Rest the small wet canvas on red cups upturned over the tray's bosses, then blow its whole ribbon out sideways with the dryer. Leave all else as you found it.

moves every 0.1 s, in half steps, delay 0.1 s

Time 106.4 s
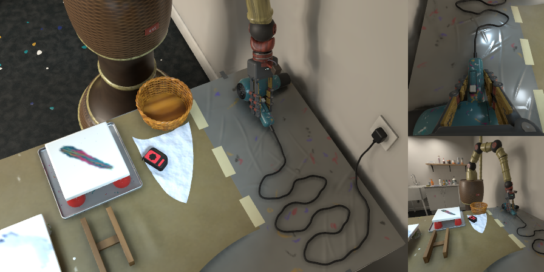C560 R566834472510585449411484456040e520679528

R494458499502498499500
R490440497500494497500
R483418493500488497500
R473406487499484498500
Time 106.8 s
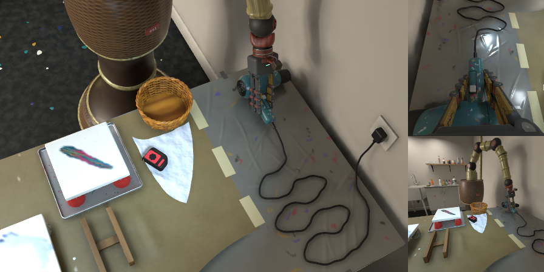C560 R566826472512585448412484454040e517673529

R467400482496482501500
R462404478491480504500
R460410475484480509500
R457416474482480513500
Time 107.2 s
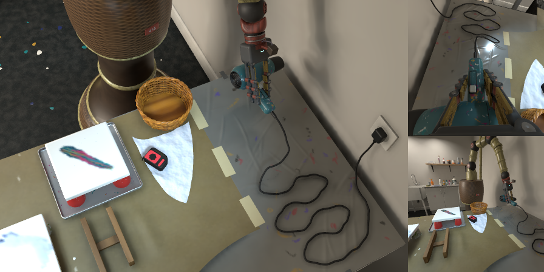C560 R559806468519582447420482443040e503657531

R454422474479480515500
R452428470477480516500
R446434470476480517500
R445436468476480517500
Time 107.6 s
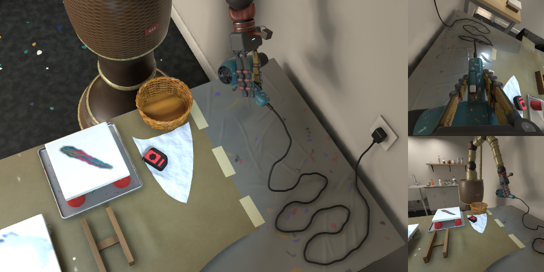C560 R550790463521575437433464435040e493647535

R444440469476480515500
R442442467478480513500
R438444465476478515500
R437448464475478513500
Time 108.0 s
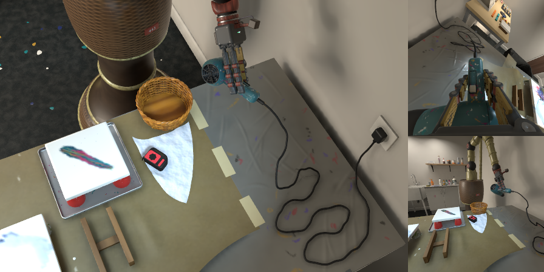C560 R538778456524565428449446434040e482641537

R434452463475480513500e453492497
R434454463475480513500e458492493
R433458462475480513500
R430462461475480513500
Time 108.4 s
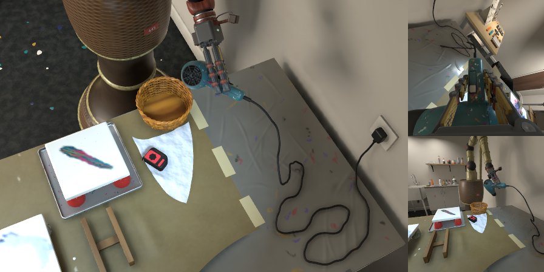C560 R525768448531553421466429438040e471638538

R428462461474480511500
R427462459473482510500
R425466457473482510500
R424470459471480511500
